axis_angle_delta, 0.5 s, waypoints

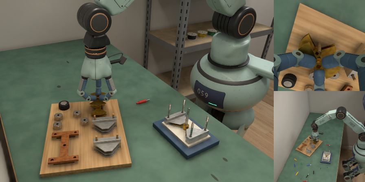R 518 -108 61, 0 0 -100, 62 79 0, 12, tips 0 -15 131, 11 6 131, -12 7 132. Base. Camera 890 457 497, -59 -62 -52, -74 67 3

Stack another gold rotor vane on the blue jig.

position: -4.8 8.7 5.8; rotation: -0.02 0.03 1.00 8.4; gripper: 0.0; thumb: 0.0 0.9 -0.6; index: -1.2 -0.7 -0.9; middle: 1.3 -0.7 -1.0
base: 0.0 0.0 0.0
